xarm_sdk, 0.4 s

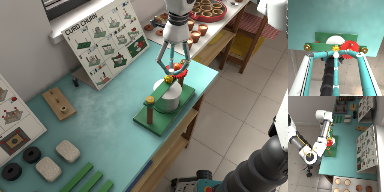R 352 -259 1011, 0 0 -100, -82 -58 0, 14, tips 0 -12 198, 11 7 199, -13 7 199. Base. Camera 370 333 1556, 9 -64 -76, -99 -14 0
arm.set_servo_cartesian([351.8, -258.9, 1011.4, -179.8, 0.2, -54.7])
arm.set_gripper_position(69)
arm.move_thumb(0.0, -12.4, 198.4)
arm.move_index(11.3, 7.3, 198.9)
arm.move_middle(-12.6, 7.2, 199.2)
base.move(0.0, 0.0, 0.0)

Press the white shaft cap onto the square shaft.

arm.set_servo_cartesian([358.9, -260.2, 1004.2, -179.8, 0.1, -54.7])
arm.set_gripper_position(2)
arm.move_thumb(0.0, 2.0, 193.4)
arm.move_index(-9.0, -3.3, 190.8)
arm.move_middle(9.2, -4.9, 190.4)
base.move(0.0, -0.1, 0.0)
